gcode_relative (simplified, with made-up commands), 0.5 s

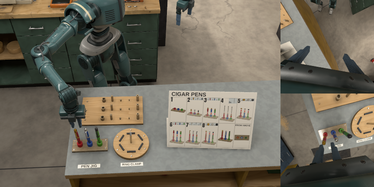R 377 -643 187, 2 2 -100, 80 60 2, 24. L 479 149 375, 0 0 -100, 0 100 0, 110. Base. Camera 1190 -1234 1441, -40 54 -74, 81 58 -1

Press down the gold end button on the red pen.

T1 G91 G1 X-7.7 Y-5.9 Z-29.7
